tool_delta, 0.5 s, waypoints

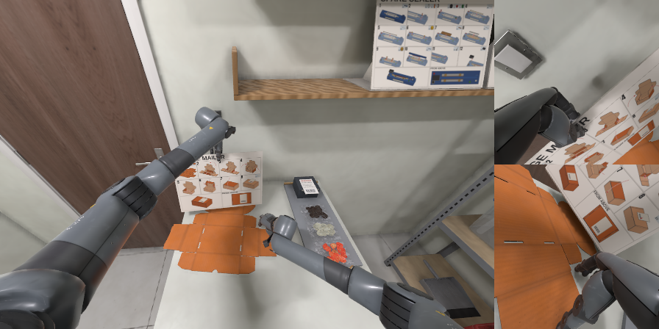R 100 761 444, 12 99 6, -49 1 87, 95, tips 17 -9 123, 29 101 125, 6 104 125, -18 104 121. L -132 458 639, -1 98 -20, 7 -20 -98, 0, tips 17 -38 123, 24 -52 125, 6 -52 125, -13 -51 121. Base. Head 8 38. Camera 1586, 0 62 79, 100 0 0

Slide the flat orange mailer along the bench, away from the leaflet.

R498503500500500500501t500499500i500504498m500500500r500500500 L500501499t506467483i498521490m500505498r500504498
